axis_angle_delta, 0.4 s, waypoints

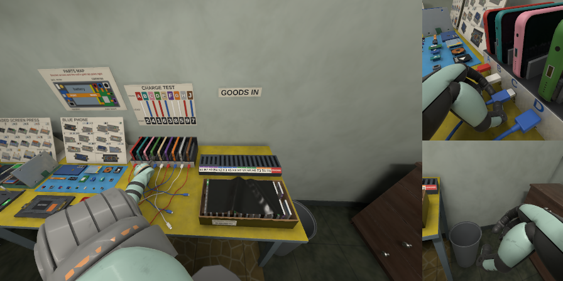R 380 -285 1014, 2 57 -82, 100 -3 0, 14, tips 14 21 91, 14 58 92, 6 37 62. L 216 759 817, 52 37 -77, 55 -83 -3, 6, tips 15 -25 91, 16 -49 92, 5 -38 52. Base. Head 43 35. Camera 83 59 1462, 56 56 -61, 69 -73 -4

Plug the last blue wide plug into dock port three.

right position: 0.0 0.1 0.0; thumb: 0.0 0.0 0.0; index: 0.0 0.1 0.0; middle: 0.0 0.0 0.0
left position: 0.4 -0.2 0.3; rotation: -0.40 0.49 0.78 10.6; gripper: 0.0; thumb: 0.2 -1.9 -1.1; index: 0.3 1.7 -1.2; middle: 0.0 0.0 0.0
base: 0.0 0.0 0.0
